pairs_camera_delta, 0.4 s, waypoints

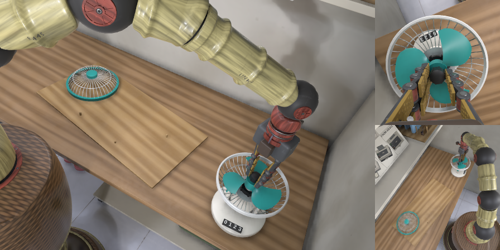R 190 136 809, -13 68 72, -67 -59 44, 28. Camera 866, 12 -68 -72

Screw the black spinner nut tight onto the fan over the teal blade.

position x=-1 y=+0 z=+1 rotation rx=-0.4 ry=+1.0 rz=+0.9 grip=+13
